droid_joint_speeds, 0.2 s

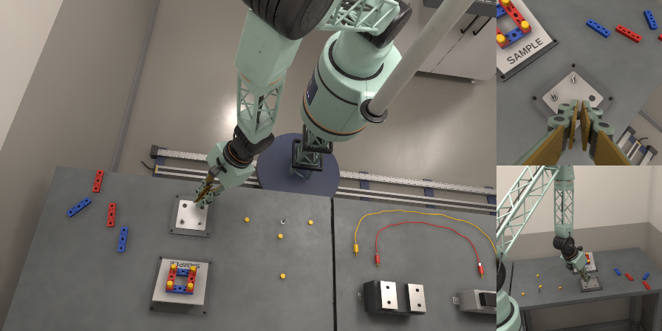R joints -50 51 135 11 -36 2, 499 501 78, 39 29 -87, 61 -79 1, 6. Torso joints 347. Base. Camera 443 903 1226, -7 -43 -90, -99 -8 12

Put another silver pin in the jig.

[0.31, 0.03, -0.28, -0.52, 0.25, -0.18, 1.00, 0.000, 0.000, 0.000, 0.00]
